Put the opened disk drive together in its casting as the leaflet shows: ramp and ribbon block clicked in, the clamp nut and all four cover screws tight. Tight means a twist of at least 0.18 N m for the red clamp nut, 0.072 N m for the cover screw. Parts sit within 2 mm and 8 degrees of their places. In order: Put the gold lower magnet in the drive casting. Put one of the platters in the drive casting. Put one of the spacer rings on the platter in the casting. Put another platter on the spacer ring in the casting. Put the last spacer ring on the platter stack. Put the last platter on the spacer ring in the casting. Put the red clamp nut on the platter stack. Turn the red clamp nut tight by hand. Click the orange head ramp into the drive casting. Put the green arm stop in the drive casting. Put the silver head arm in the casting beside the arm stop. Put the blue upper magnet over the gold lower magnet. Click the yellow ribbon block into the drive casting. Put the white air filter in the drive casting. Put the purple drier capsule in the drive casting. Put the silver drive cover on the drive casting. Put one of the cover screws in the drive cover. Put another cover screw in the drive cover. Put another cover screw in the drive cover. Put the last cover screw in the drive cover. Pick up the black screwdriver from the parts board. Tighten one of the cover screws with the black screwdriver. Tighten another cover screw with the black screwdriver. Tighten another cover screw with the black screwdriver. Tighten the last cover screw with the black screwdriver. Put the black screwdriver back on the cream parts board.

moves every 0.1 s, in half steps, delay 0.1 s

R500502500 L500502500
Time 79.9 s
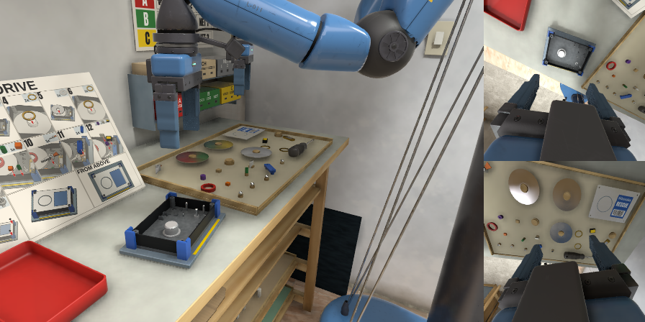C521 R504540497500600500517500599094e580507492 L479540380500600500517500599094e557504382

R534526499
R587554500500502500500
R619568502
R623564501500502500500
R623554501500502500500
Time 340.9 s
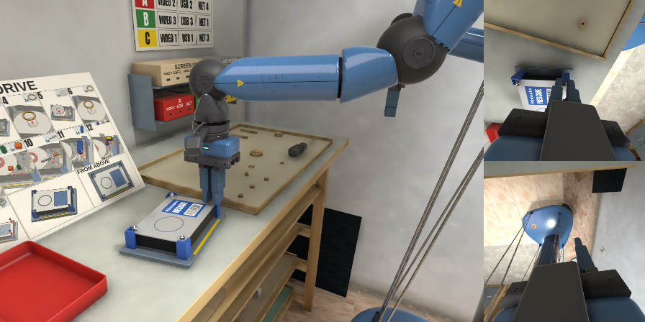C521 R612554487500600500537500593040e685504456 L491578395501600500591500458012e567506380

hold
hold
L500508500501500502497
L500508500501500502506
L500508500
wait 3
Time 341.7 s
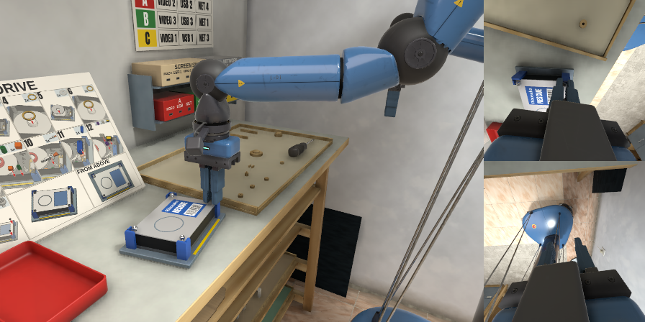C521 R612554487500600500537500593040e685504456 L491578395500600500591500458008e568506380

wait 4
L499508498
hold
L497508499
L497508499
hold
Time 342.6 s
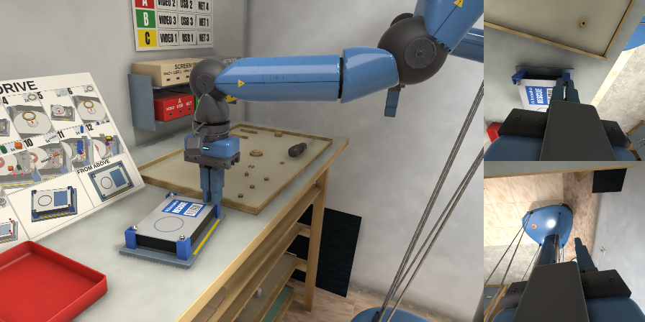C521 R612554487500600500537500593040e685504456 L490578395500600500591500458008e568506380

L499508496
hold
hold
hold
hold
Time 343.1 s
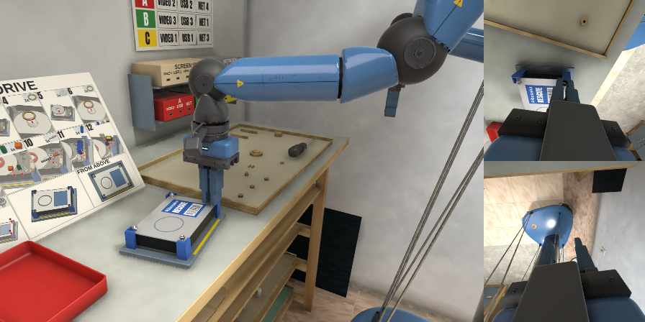C521 R612554487500600500537500593040e685504456 L490578395500600500591500458008e568506380

hold
L500508500
hold
L499508498
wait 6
L500508500500500500514
L500508500500500500504
hold
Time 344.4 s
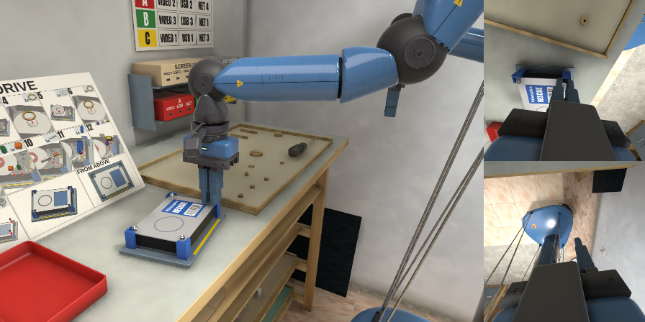C521 R612554487500600500537500593040e685504456 L490578395500600500591500458008e567506380

hold
hold
hold
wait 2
R487512504500490500500 L500490500
R471516509500478500505 L508472498500496500506
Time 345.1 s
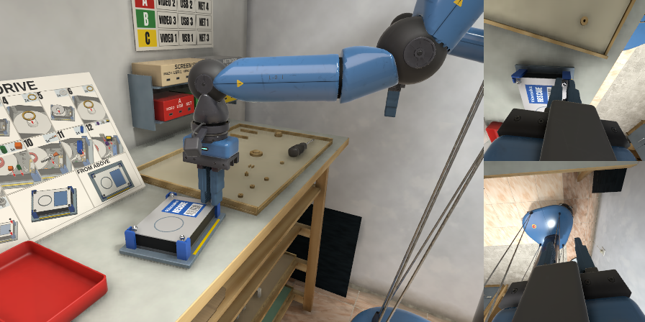C521 R612554487500600500537500593040e685504456 L490578395500600500591500458013e567506380

R447522517500462500500 L546468492499474498500
R423530527500446500503 L588474486499448498514
R405536532500432500500 L617478484500432500500
R396538536500422500500 L630480479500424500521
R392538537501420502500 L636480477499422498500
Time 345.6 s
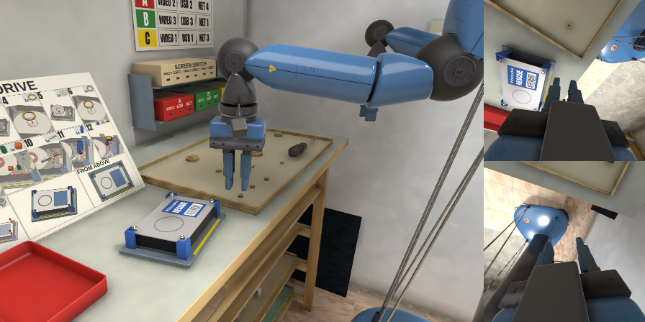C521 R595559492501600500496500600045e668512464 L506568392499600500600501490026e585513377

R392536537501420502500 L634482478499422498506
R392536537501422502500 L634482480499420498500
R398536535501426502500 L634482480499420498500
R413532530501436502500 L636482477499422498500
R432528524501448502505 L632482479501424497500
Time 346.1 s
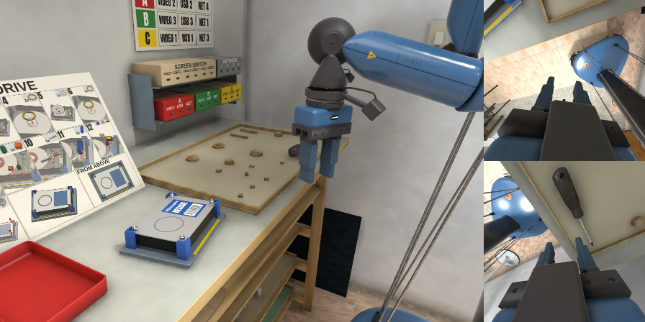C521 R565567502500600500429501571043e640515475 L542561387499600500580501560039e620515369

R460526513501468502500 L618484481501430497500
R483522506503486501500 L600488485499442498500
R494516502 L570496488500460500500
R498510501500500500505 L542500493500476500500
R500510500500500500497 L518504496499488498500
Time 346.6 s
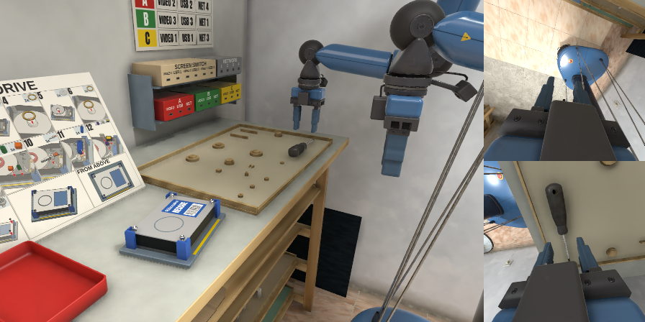C521 R555572505500600501413500549048e630514479 L571555383500600500534500594039e647505360

hold
L500510500
R500506500500500500507
hold
hold
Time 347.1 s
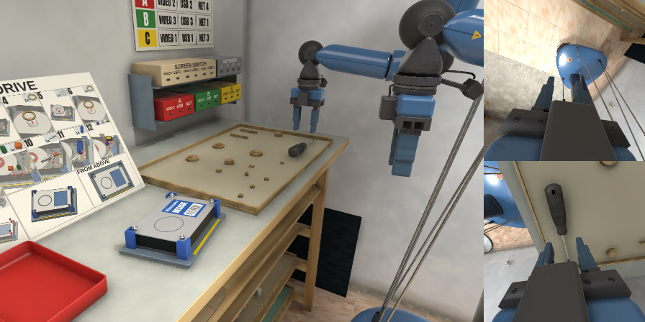C521 R555572506500600500413500549045e630514479 L573555382500600499529500596039e649504359

L500506500
R500508500
hold
hold
R498520494496500501494
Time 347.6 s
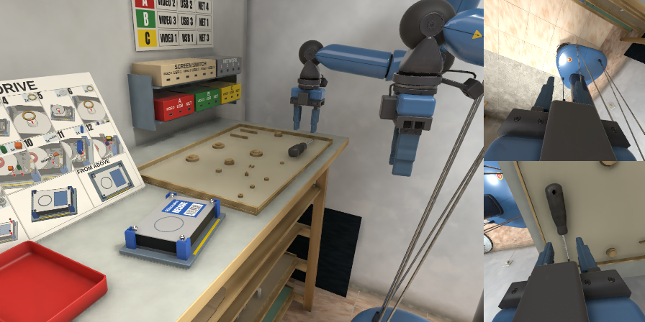C521 R555572505500600501413500549045e630514479 L573554382500600499529500596039e649504359

R496534489493502504491
R496542487493502504500
R494542487493500504500
R495536491
R499530496
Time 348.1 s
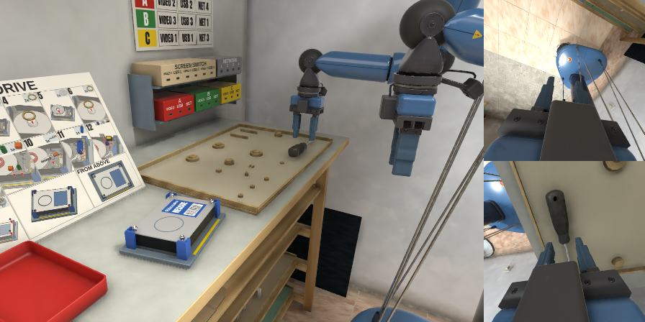C521 R554579503497600495413500550036e630514479 L573554382500600499529500596039e649504359

R499528498
R499526498
R500526500
R500522500
R500516500
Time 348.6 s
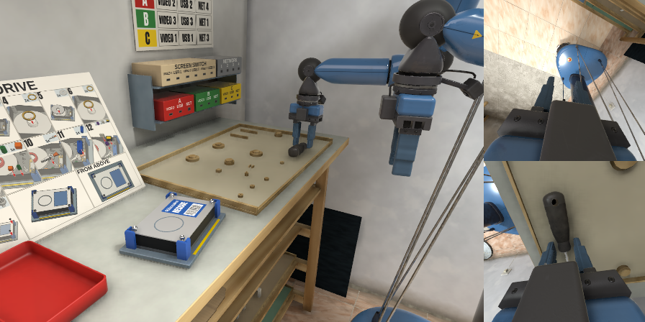C521 R553584502497600495413500550036e629514479 L573554382500600499529500596039e649504359

hold
hold
R500508500500500500464
hold
hold
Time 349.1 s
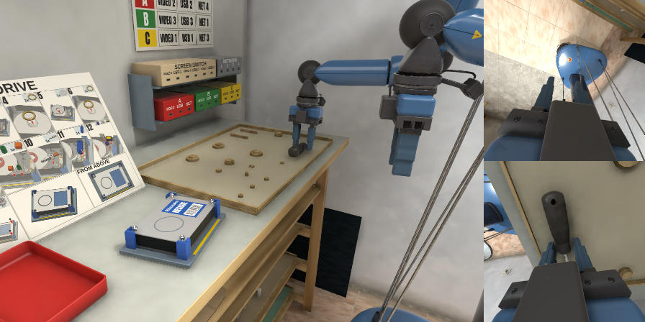C521 R553586502497600495413500550035e629514479 L573554382500600499529500596039e649504359

R500506500
hold
hold
R500490500 L492504513507500502505
R499472498 L479498532514502504510
R494450489497498503500 L463486560527502506500
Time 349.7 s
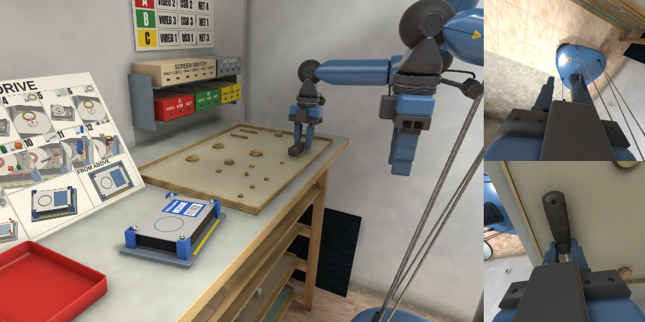C521 R553584502497600495413500550026e630514479 L573554384500600501529499596039e649505360

R486432475493496511500 L445474585538504507500
R470426447487490525500 L435462599545508509500
R457426417479484538500 L433450606549510509500
R454422401474480544500 L435438605551510507500
R459414400474480544500 L440430601551512507500
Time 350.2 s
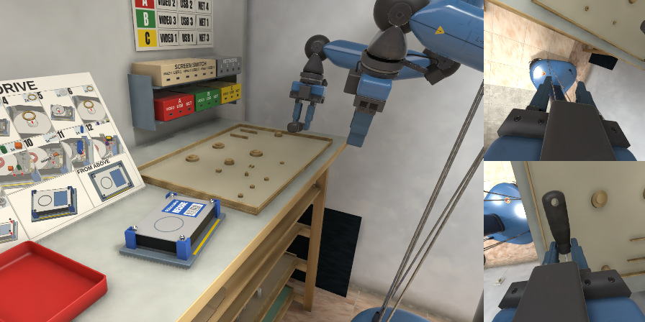C521 R547565491480597484411489544026e635515476 L558544406494593535536469588049e636511364

R469406403474480542500 L446422595551516507500
R478406406475480540500 L451416589550516505500
R486416418477482535500 L461420574543516503500
R494430435482484529500 L470432558537514503500
R498452454487488519500 L481454540526510502500
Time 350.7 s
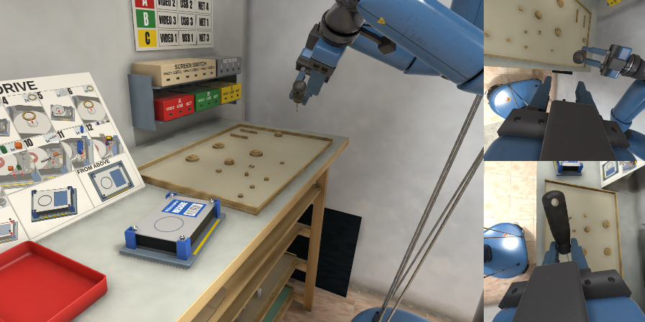C521 R540538465453578458413464533026e643516474 L544521431497569572548438561049e616515370

R498474473491494511500 L490474522517506501500
R500490487 L497492509
L499502503
hold
hold
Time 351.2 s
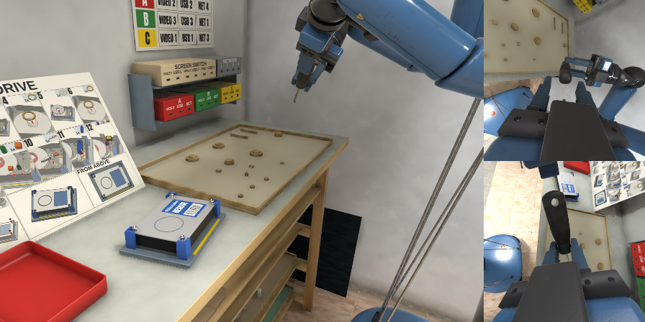C521 R540530459448570451415458531026e645516473 L541513436500558581552430550049e610515372

hold
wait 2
L502516512
L502524527
L501530537
L500534540
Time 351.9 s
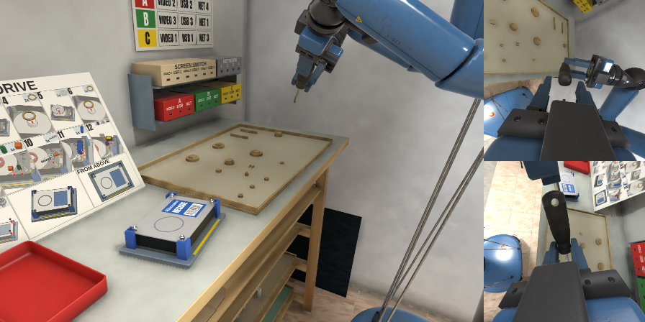C521 R540530459448570451415458531026e645516473 L541515439500558581552430550049e610515371

L501536542
L501538542
L502536539
L501534537
L502532531
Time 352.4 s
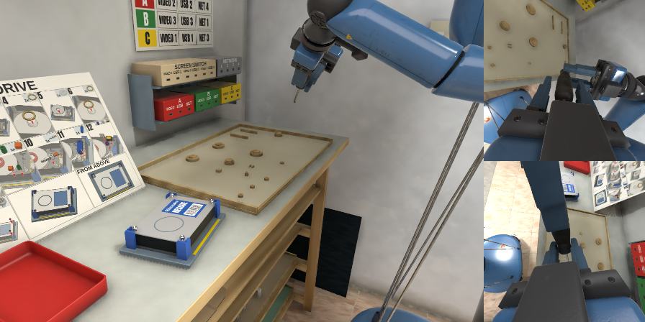C521 R540530459448570451415458531026e645516473 L541523451500558581552430550049e609515371

L501526523
L500516513
hold
hold
L502506499500502500460
L502506499500502500460
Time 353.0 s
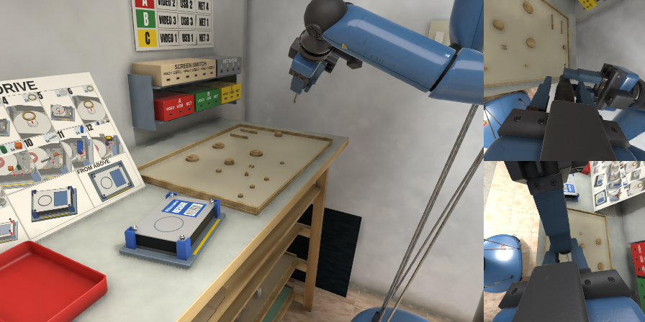C521 R540530459448570451415458531026e645516473 L541527456500558581552430550049e608516372

L500508500500500500460
hold
L500508500500500500460
L500508500500500500469
R500508500498498501500
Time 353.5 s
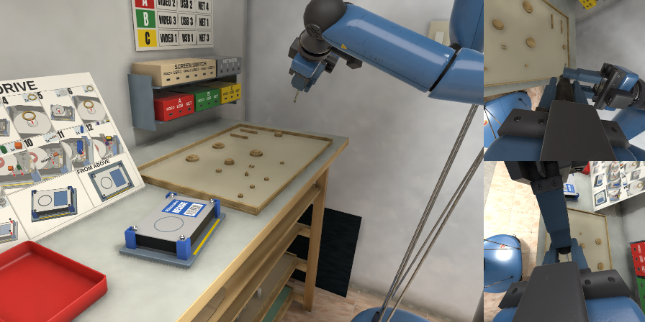C521 R540530459448569451415458531026e645515473 L541527456501558581552430549030e608516372

hold
R500506500499498498500
hold
hold
hold
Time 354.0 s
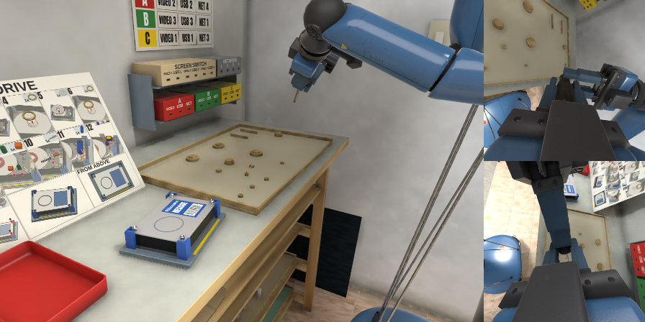C521 R540530459448569450415458531026e645515473 L541527456501558581551430550030e608516372

hold
R502508499500500500519
hold
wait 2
L500506500
hold
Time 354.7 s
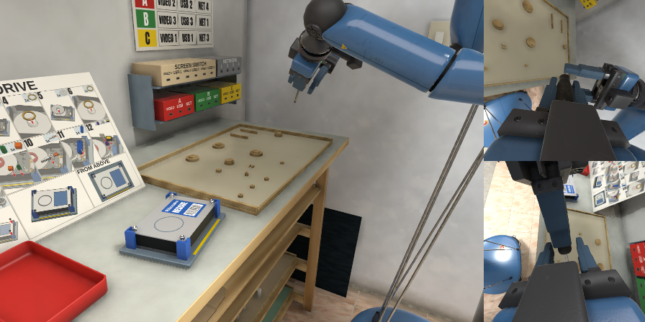C521 R540530459447569450415457531045e645515473 L541527456501558581552430549030e608516372

R503502503
R509494510
R518484517
R529474524
R528474522
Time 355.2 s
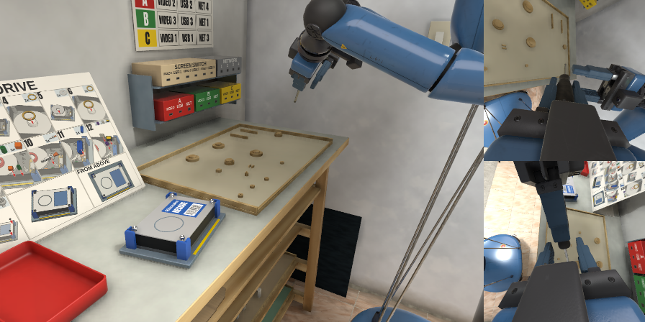C521 R543526462448569450415458531045e646515473 L541527456501558581552430549030e608516372

R520482517
R509492510
R503502503
hold
hold
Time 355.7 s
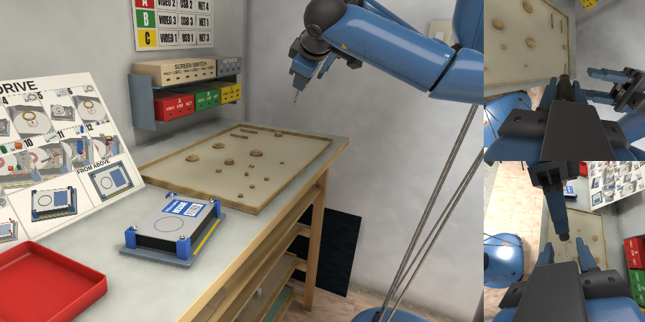C521 R547521465448569450415458531045e647515473 L541527456501558581552430549030e608516372

hold
R509498508 L484510497496492493500
R519494515499502496500 L462516491491480486500
R533514523496520482500 L429524481483464474500
R547538529492538469500 L401532473478452463500
R558556532492550461500 L390534464475442460500
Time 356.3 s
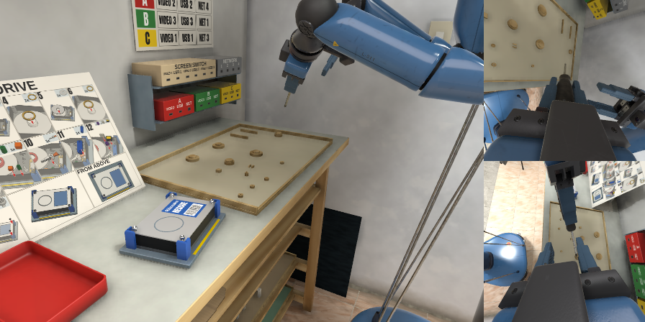C521 R551521468449571452415463537045e648515472 L532529454496564577536429561030e603515374

R564564530491556459500 L391532455474436458500
R571564530491560459500 L396530450476432459500
R574564529493560458500 L401528446477432461500
R578562527495560459500 L407524440478430463500
R582560526498562461500 L413522433478430465500
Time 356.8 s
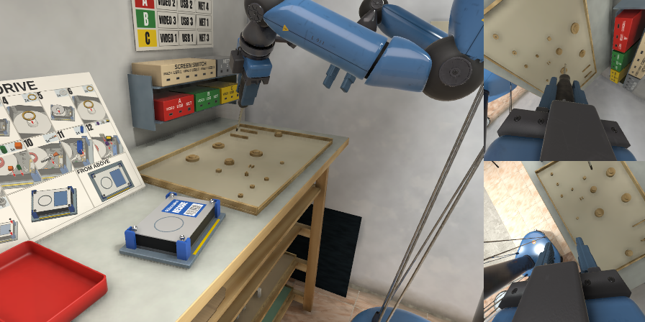C521 R569535477459586471439497579045e663513466 L503535441486583554466444576030e583512382

R586556525498562461500 L421520431479428467500
R590552524500564462500 L427516429478428469500
R593550523504564465500 L431514423478428471500
R595546522506562467500 L439510421477426474500
R588538518507558468500 L446506418476426476500
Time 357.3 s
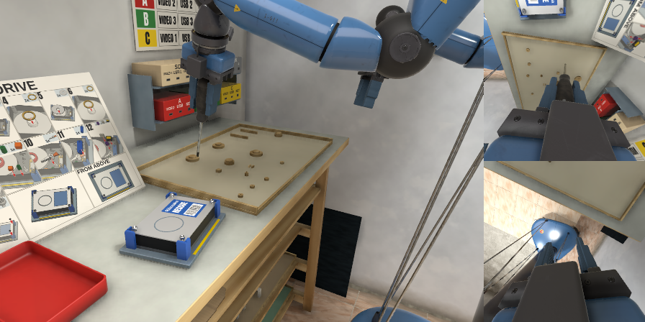C521 R593548484480597489496510599045e677508460 L482539422487596526411477540030e564503385

R578532515509550474500 L453504420476428476500
R556526509507536481500 L463504432479436480500
R533518506505522488500 L473508448481448485500
R516512503503510495500 L486518469489472493500
L494526487497492499500
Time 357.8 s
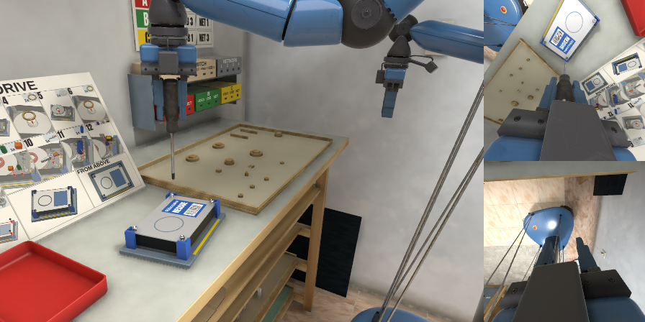C521 R610554488499600500538501593045e684504456 L470539402499600501402499481030e548492385

L499530496
L502526499500500500500
L502518499
hold
hold
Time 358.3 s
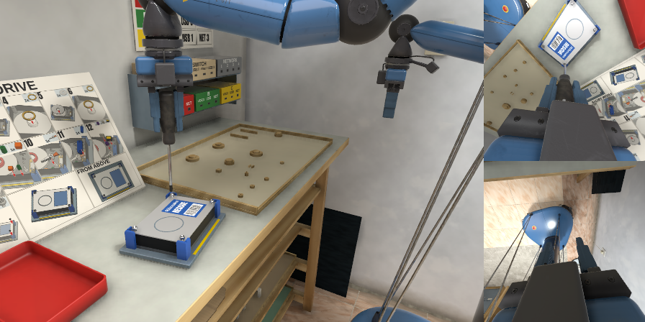C521 R611555488499600500539500592045e685504456 L470543400500600500403500477030e548492384

hold
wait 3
L499510504499538498500
L498512507499578498500
L497510505499592498500
L499508503500592500500
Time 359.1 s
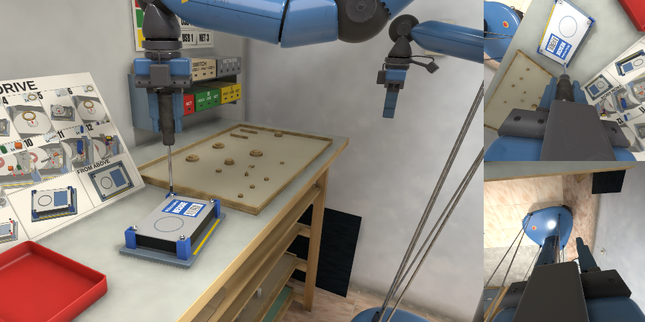C521 R611555488499600500539500592045e684504456 L469544401501600499400501506030e547491385

L500508500500590500500
L502510499500590500500
L500508500500592500500
L500508500500586500500
L500512500500552500500
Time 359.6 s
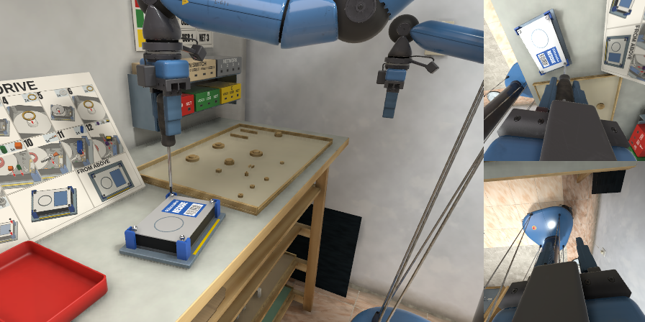C521 R611555488499600500538500592045e684504456 L469545401500600499440501580030e547491385

L500516500500518500500
L500518500
L500520500
L500522500
hold
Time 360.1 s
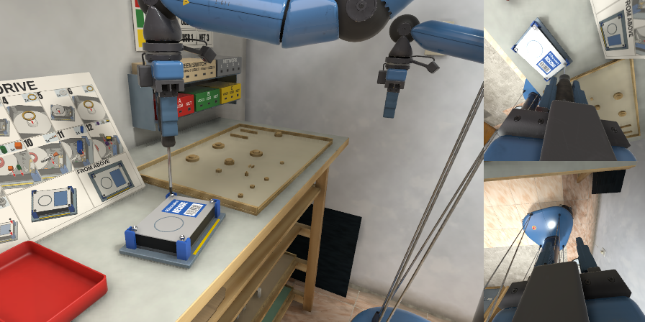C521 R611554488499600500538500592045e684504456 L469545401500600499461501592030e547491385

hold
hold
hold
L500518500
L500516500501506497500
L500516500501544497500
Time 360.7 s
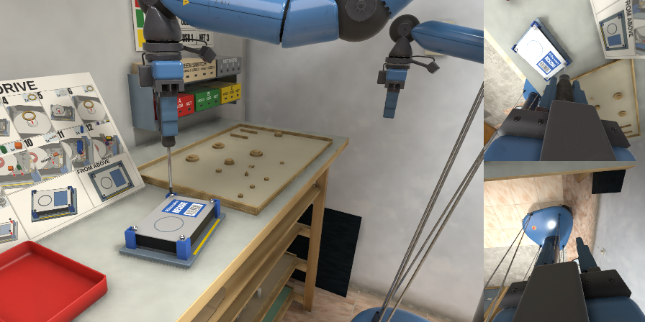C521 R611555488499600500538500592045e685504456 L469545401500600499461501592030e547491385

L502516499501586497500
L502516499500604500500
L502516499500608500500
L500516500500608500500
L500516500500608500500
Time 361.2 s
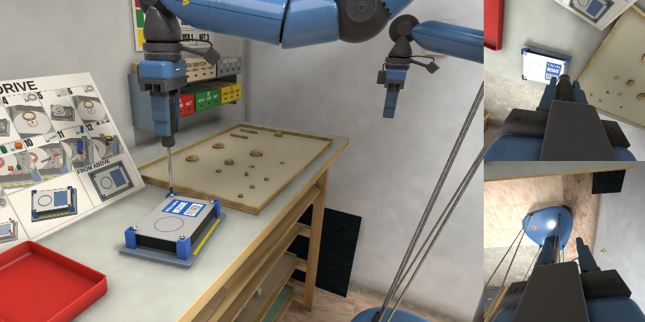C521 R611555488499600500539500592045e684504456 L469545402499600499534501594030e547491385

L500516500500608500500
L499516498500608500500
L499516498500608500500
L500516500498608501500
L500516500498608501500
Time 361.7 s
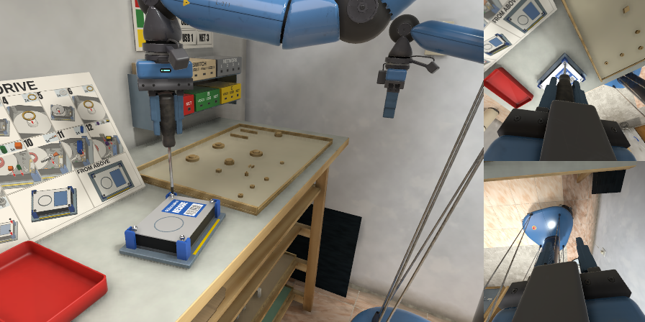C521 R611555488499600500539500592045e684504456 L469545401499600500598501520030e547491385

L500516500501608502500
L499516498501608502500
L498516501501608502500
L498516501500608500500
L498516501501600502500
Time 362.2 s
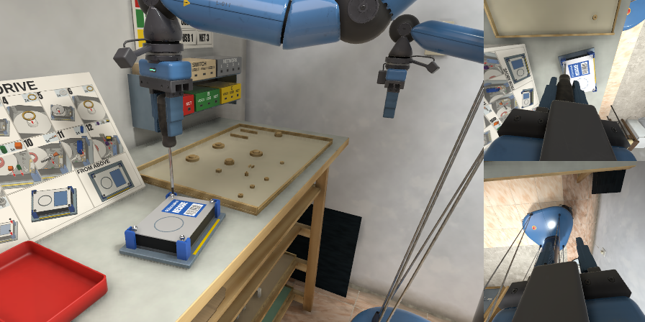C521 R611554488499600500538500592045e684504456 L469545401500600501568501427030e547492385

L500516500501562502500
L498516501501522502500
hold
hold
hold
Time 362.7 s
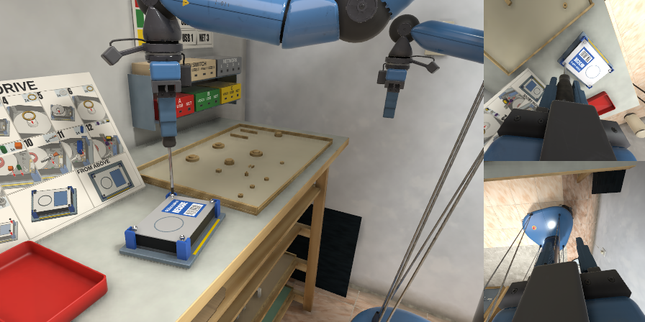C521 R611554488499600500538500592045e684504456 L469545402500600500526500403030e547491385

L498508501
L498502501503490501500
L498500501500450500500
L500502500500408500500
L502504499500388500500
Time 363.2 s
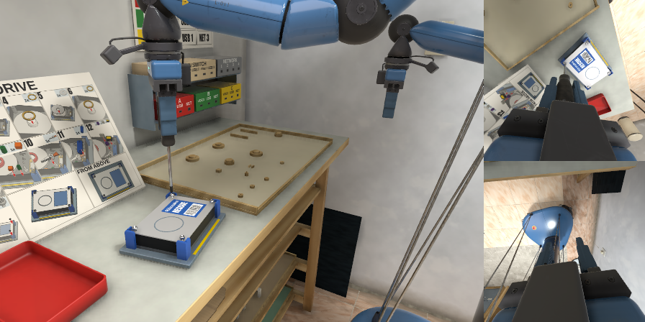C521 R611555488499600500539500592045e684504456 L469544402500600501541501409030e547492385

L502506499500384500500
L502506499500386500500
L500508500500386500500
L500508500500384500500
L500508500500384500500
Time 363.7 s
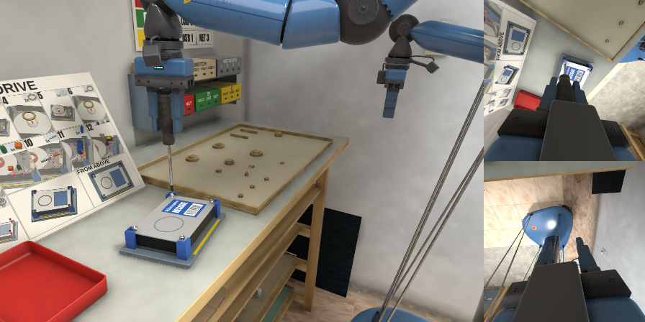C521 R611554488499600500538500592045e684504456 L469544401499600500600501493030e548492385

L500506500500386500500
L500506500500386500500
L502506499500384500500
L502506499500384500500
L499506498500384500500
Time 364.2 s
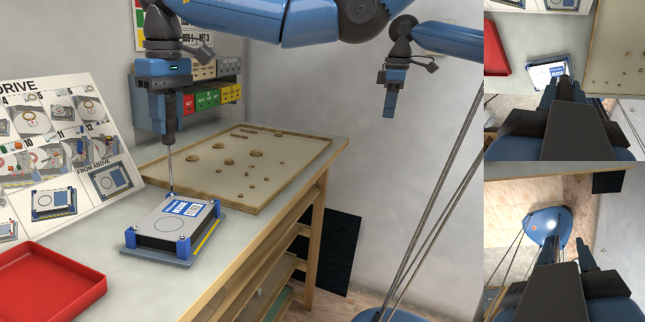C521 R611555488499600500538500592045e684504456 L469544401499600499552501585030e547492385

L499508498500386500500
L500508500500386500500
L500506500500384500500
L502506499501384502500
L502508499501386502500
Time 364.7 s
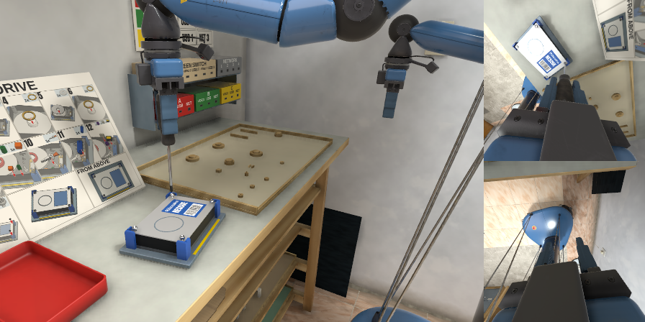C521 R611555488499600500538500592045e684504456 L469544401501600499448502585030e546491385

L503508501500386500500
L500506500500384500500
L500506500500384500500
L500508500500392500500
L501510502500434500500
